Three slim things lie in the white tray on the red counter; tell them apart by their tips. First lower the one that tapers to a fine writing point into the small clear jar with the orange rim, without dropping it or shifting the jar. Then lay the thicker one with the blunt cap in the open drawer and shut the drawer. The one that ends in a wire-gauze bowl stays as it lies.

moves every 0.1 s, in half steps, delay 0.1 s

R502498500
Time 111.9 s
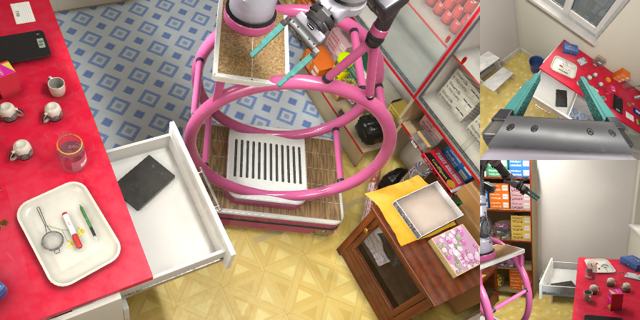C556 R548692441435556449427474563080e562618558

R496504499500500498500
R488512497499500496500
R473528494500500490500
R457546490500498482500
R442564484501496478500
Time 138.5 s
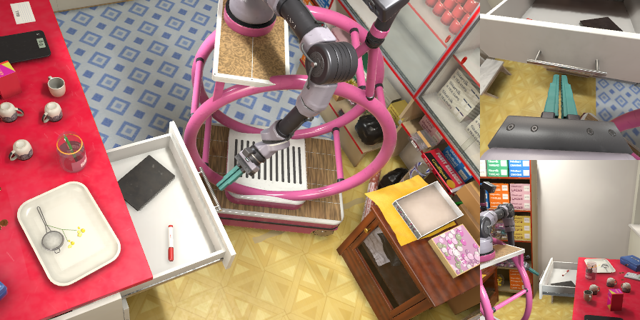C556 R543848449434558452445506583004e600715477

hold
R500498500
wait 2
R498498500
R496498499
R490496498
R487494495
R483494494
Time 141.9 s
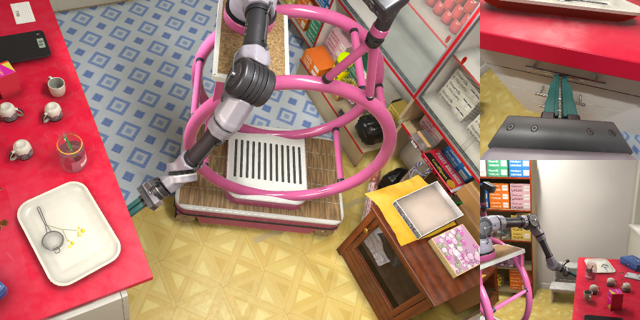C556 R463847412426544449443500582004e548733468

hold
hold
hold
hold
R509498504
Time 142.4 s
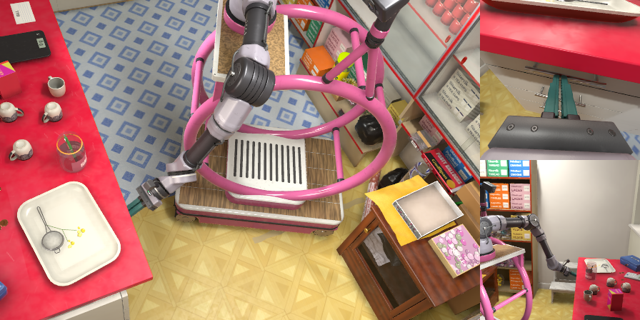C556 R463847411427544449443500582004e548733468

R522496511500500500515
R548494522e526480496
R569492531500500498540e540470497
R589490541503500497532
R600486546503500495529
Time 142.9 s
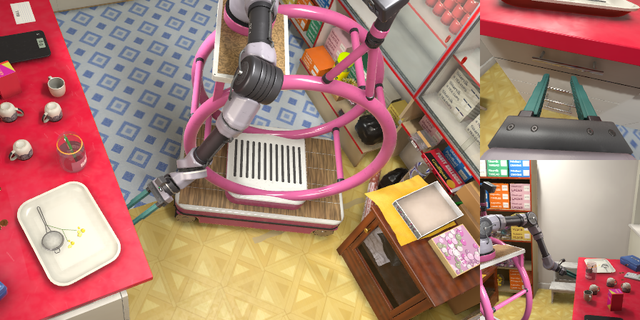C556 R473847416427545449443501582048e553730468

R597486543503500495500
R582488538503500495508
R557490528
R537494519
R517496508
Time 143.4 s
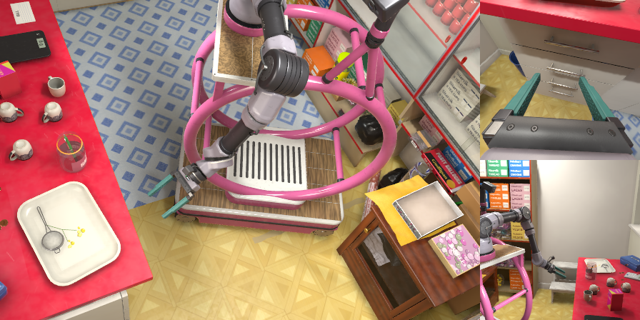C556 R493844426429550450442501582080e569721469

hold
R502498500500500498500
hold
hold
R500498500
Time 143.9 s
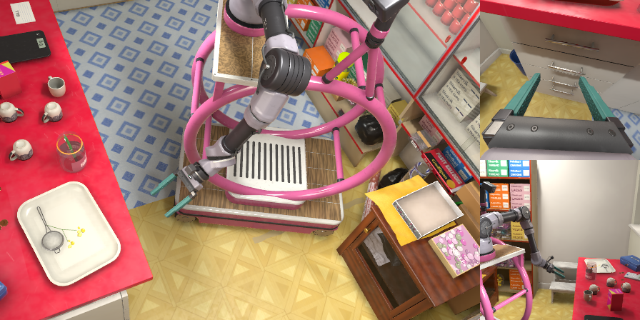C556 R494844426430550450443501582080e569720469

hold
hold
hold
hold
hold
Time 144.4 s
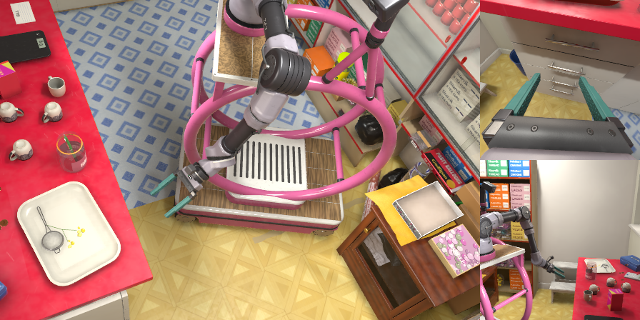C556 R494844426430550450443501582080e569720469

hold
hold
hold
hold
hold
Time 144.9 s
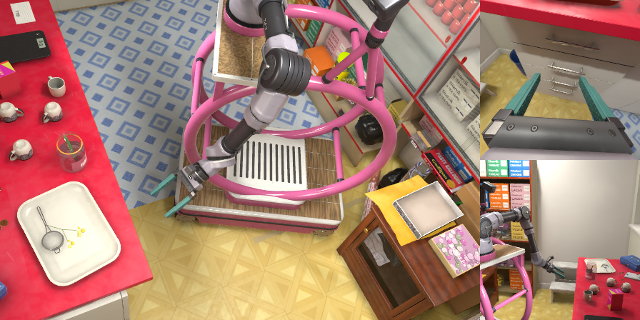C556 R494844426430550450443501582080e569720469

done
